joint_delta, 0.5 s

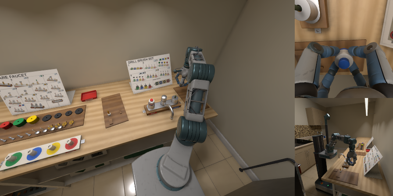R joints 47 -19 36 65 -2 79 19, 592 -333 132, 0 1 -100, 71 -70 -1, 34, tips 0 -26 156, 26 0 157, 0 26 157, -26 0 157. Torso joints 571. Base. Head -16 47. Camera 17 141 683, 65 -19 -73, -28 -96 0

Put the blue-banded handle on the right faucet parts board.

R477544651408512436467486t500523487i463500477m500463477r537500477 E501500
